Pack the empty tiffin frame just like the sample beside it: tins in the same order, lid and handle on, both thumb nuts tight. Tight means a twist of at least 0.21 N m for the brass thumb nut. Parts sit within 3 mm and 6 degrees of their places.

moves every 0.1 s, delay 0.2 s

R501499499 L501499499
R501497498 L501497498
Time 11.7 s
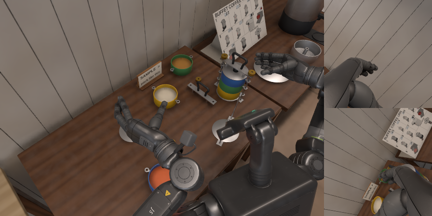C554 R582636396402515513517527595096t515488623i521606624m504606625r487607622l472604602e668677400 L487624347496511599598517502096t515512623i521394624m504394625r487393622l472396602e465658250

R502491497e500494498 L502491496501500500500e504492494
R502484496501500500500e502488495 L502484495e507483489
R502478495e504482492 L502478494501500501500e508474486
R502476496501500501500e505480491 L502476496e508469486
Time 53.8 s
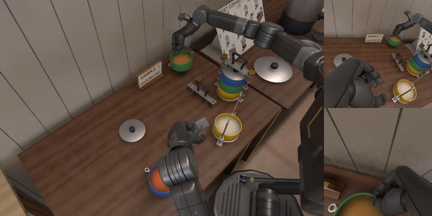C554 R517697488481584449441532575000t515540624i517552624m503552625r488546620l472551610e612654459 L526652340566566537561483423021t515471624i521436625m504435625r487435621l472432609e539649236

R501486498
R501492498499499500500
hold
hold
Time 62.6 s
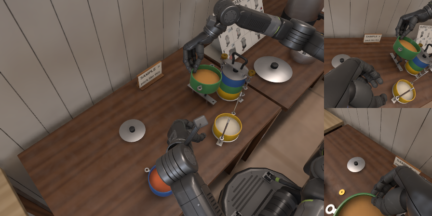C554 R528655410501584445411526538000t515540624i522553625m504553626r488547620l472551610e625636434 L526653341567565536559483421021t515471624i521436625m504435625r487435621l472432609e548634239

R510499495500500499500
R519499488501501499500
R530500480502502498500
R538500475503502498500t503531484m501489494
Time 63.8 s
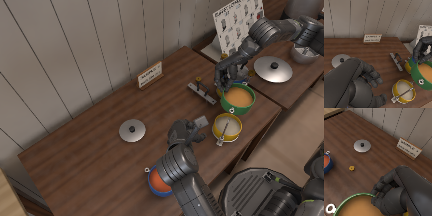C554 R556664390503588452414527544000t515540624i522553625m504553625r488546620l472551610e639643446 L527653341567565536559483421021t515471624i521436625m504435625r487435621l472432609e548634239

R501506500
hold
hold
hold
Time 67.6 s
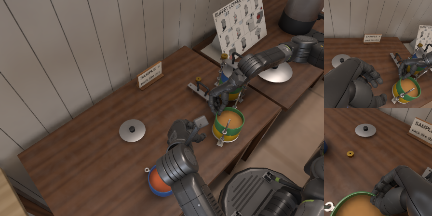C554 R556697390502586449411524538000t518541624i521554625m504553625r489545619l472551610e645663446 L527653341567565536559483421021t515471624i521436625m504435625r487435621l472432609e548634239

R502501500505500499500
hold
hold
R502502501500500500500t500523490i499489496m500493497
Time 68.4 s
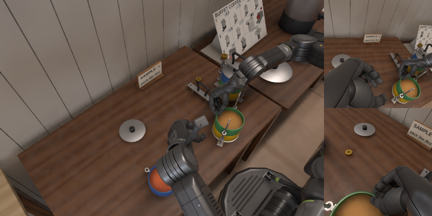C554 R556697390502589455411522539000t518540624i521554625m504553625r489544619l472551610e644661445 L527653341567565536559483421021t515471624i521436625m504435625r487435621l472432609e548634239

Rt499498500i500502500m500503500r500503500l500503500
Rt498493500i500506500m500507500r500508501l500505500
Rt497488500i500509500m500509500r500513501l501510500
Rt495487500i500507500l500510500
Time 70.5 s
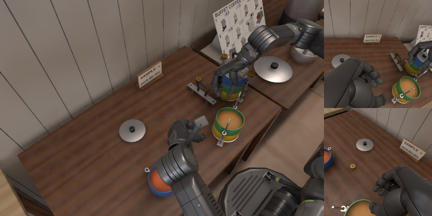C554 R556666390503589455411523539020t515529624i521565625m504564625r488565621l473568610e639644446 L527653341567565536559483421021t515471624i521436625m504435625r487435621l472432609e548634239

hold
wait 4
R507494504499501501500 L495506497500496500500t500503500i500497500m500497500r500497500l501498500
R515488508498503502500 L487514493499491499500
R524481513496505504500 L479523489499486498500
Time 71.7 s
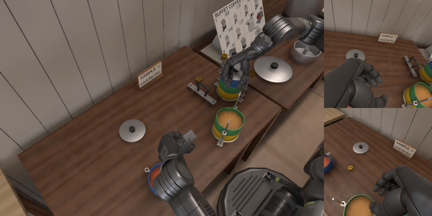C554 R568657397492586449413520546020t515529624i521565625m504564625r488565621l473568610e653644453 L515665337558564551576480439026t515474624i521433625m504432625r487432622l473430609e553630235

R547488525492508506500e561507513 L472533486498480498500
R548494525492509506500 L472533486498480499500
R548498526492509506500 L471533487498480499500
R547501525492509506500 L473532488499482498500
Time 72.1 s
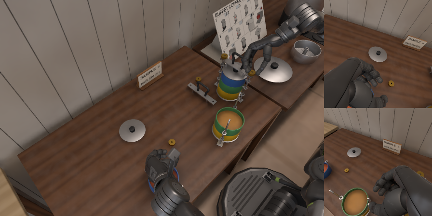C554 R587651407478578442418518555020t515529624i521565625m504564625r488565621l473568610e678647458 L502679331543564564590476463026t515474624i521433625m504432625r487432622l473430609e555628234

R547502525492509506500 L474533488499484498500
R541503521494507505500 L478532490499487499500
R533503518495506504500 L482529493499490500500
R522502512496504503500 L487523495499493500500
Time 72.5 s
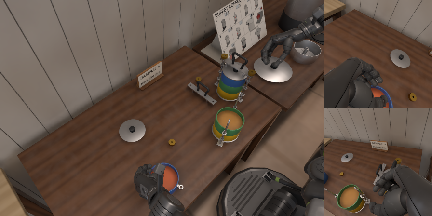C554 R605652416464569438424517563020t515529624i521565625m504564625r488565621l473568610e709649454 L491693326529563572595473485026t515474624i521433625m504432625r487432622l473430609e551629236

R514501509497503502500 L491517496499496499500
R506501504 L495508498
R502500502
hold
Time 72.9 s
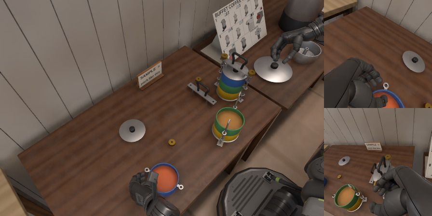C554 R611652420458565437427517566020t515529624i521565625m504564625r488565621l473568610e722647449 L486700325525564573596472491026t515474624i521433625m504432625r487432622l473430609e549631238

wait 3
R500500501
R500501502 L501500503
hold
R500500501
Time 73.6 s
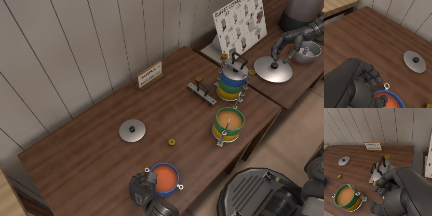C554 R611652420459566437427517566020t515529624i521565625m504564625r488565621l473568610e722647449 L486700325525564573596472492026t515474624i521433625m504432625r487432622l473430609e549631238

hold
hold
hold
L500506500500499501500
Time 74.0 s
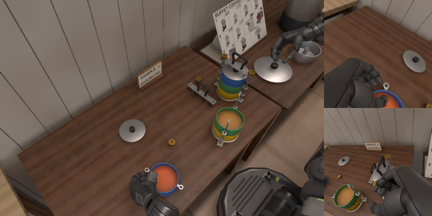C554 R611653420459566437427517566020t515529624i521565625m504564625r488565621l473568610e722647449 L486701325525564573596472492026t515474624i521433625m504432625r487432622l473430609e549631238

L500513500
L500517500
L500515500
L500513501
L500511501
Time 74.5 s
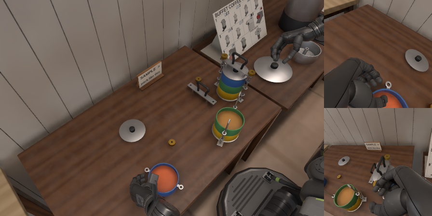C554 R611653420459566437427517566020t515529624i521565625m504564625r488565621l473568610e721647449 L486706325524564573596473492026t515474624i521433625m504432625r487432622l473430609e547633239

L500506500
hold
L501500500499500500500
Lt499500500
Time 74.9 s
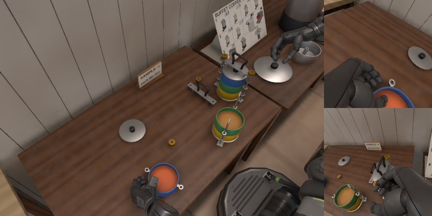C554 R611653420459566437427517566020t515529624i521565625m504564625r488565621l473568610e721647449 L486710325524564573596473492027t516474624i521433625m504432625r487432622l473430609e546635240

hold
Lt498499500
hold
L500499501t498497500i500502500m500503500r500503500l500503500
Lt499495500i500505500m500505500r500505500l500505500
L500500501t499494500m500505500l500505500
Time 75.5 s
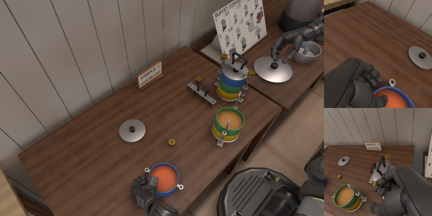C554 R611653420459566437427517566020t515529624i521565625m504564625r488565621l473568610e721647449 L486710325524564573596472493026t516474625i521433625m504432625r487432622l473430609e546634240

Lt499494500i500505500m500505500r500505500l500505500
Lt499494500i500505500m500505500r500505500l500505500
Lt499494499i500505500m500505500r500505500l500505500
Lt499493499i500505500m500505500r500505500l500506500
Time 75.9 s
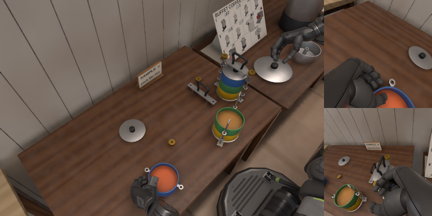C554 R611653420459566437427517566020t515529624i521565625m504564625r488565621l473568610e721647449 L486710325524564573596472493015t516469625i521438625m504439625r487438622l472437609e546634240

Lt498494499i500505500m500505500r500505500l500506500
Li500505500m500505500r500505500l500506500
Lt498496500i500506500m500500499r500505500
Lt498499500i500501500m500502499r500506500l500504500
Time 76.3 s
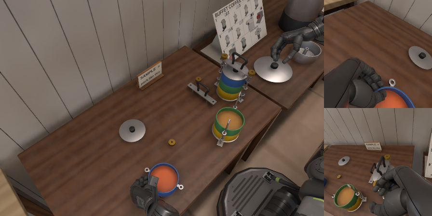C554 R611653420459566437427517566020t515529624i521565625m504564625r488565621l473568610e721647449 L486710325524564573596472493004t517463624i521445626m504444626r487444622l472444610e546634240

Lt500486495i499506497m500505498r500504499
Lt502474488i499512494m500509497r501504498
Lt503466481i499517491m500510495r501506497
Lt503468482i499516492
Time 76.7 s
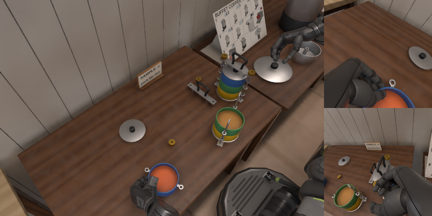C554 R611653420459566437427517566020t515529624i521565625m504564625r488565621l473568610e721647449 L486710325524565573596473493000t517461625i521448625m504445626r487448622l472448610e546634240

Lt503468483i499517492m501511495r501505498l500502500
hold
hold
hold
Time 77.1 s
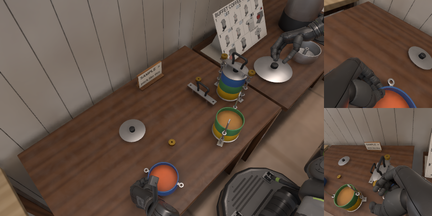C554 R611653420459566437427517566020t515529624i521565625m504564625r488565621l473568610e721647449 L486710325524565573596473493000t517460624i521448625m504446625r487449622l472449610e546634240

L501499501
L501497501
L502491503500501499500
L503483504501502499500
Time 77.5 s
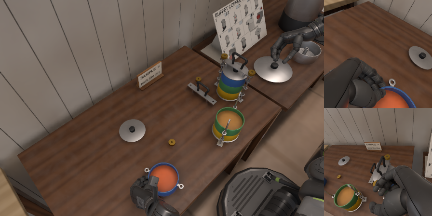C554 R611653420459566437427517566020t515529624i521565625m504564625r488565621l473568610e721647449 L486710325524565572596473493000t517460624i524449625m504446625r488449622l472450610e547634240

L504473506501503500500
L506467507500504500500
L507466507500504499500
L507469506500504499500t504468483r501506497
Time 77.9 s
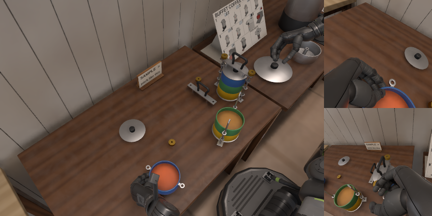C554 R611653420459566437427517566020t515529624i521565625m504564625r488565621l473568610e721647449 L488703326526564572596473489000t516460624i524449625m504446626r487448622l472451610e548631238

L505476506500503499500
L503483504500502499500
L502491502
hold
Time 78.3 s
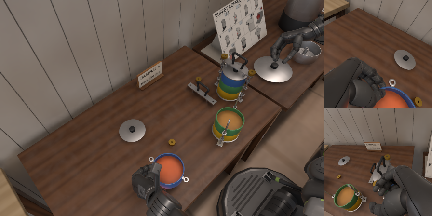C554 R611653420459566437427517566020t515529624i521565625m504564625r488565621l473568610e721647449 L490692329530564570595472485000t516460624i524449625m504446626r488448622l472451610e550629237

hold
hold
L507494507500504499500
L515488515500509499500
L523482523500513499500t505467483
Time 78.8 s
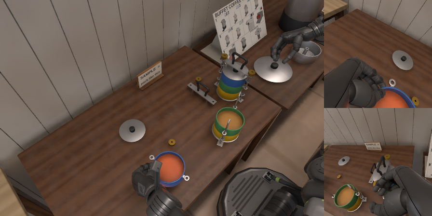C554 R611653420459566437427517566020t515529624i521565625m504564625r488565621l473568610e721647449 L491691329531564570595472484000t516460624i524449625m504446626r488448622l472451610e550629237

L528478527500516500500
L532476531500519500500
L534474533500520499500
L534475533500520499500
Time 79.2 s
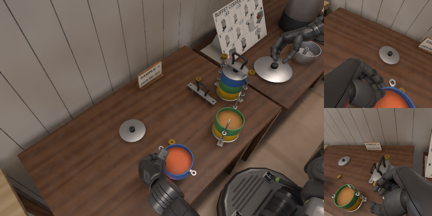C554 R611653420459566437427517566020t515529624i521565625m504564625r488565621l473568610e721647449 L501683338544564562590472465000t516460624i524449625m504446626r488448622l472451610e548632239

L533475532500519499500
L532475532500519499500t506467483i496517491m501511494
L533475533500520499500
L534476533500520499500
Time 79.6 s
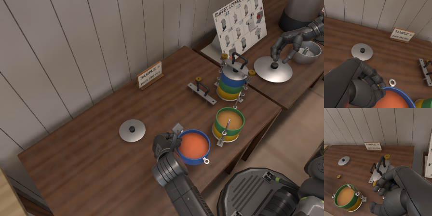C554 R611653420459566437427517566020t515529624i521565625m504564625r488565621l473568610e721647449 L516674351560564547576472441000t517460624i524449625m504446626r488449621l472451610e541639246

L534477533500520499500i500515493m499510495e476517536
L534479533500519500500e477514540
L534482533500519500500
L535486533500519500500
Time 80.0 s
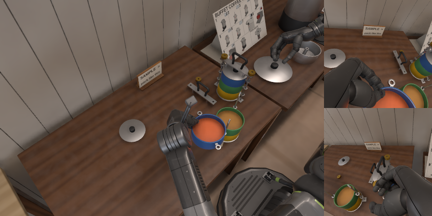C554 R611653420459566437427517566020t515529624i521565625m504564625r488565621l473568610e721647449 L530664364571564528556472422000t515460624i517448624m504447625r488450621l472451610e531646260

L534489533500519500500
L534492533500519500500t508467482r500502499
L535495533500520500500
L536497532501519501500e493504552
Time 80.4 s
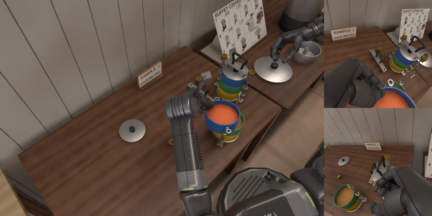C554 R611653420459566437427517566020t515529624i521565625m504564625r488565621l473568610e722647449 L544659377576565508533473409000t515460624i517448625m503447625r488451620l472451610e524652281

L536498532501519501500e497503553
L533503530500518501500e500503550
L530509527500516501500
L519516516500510500500
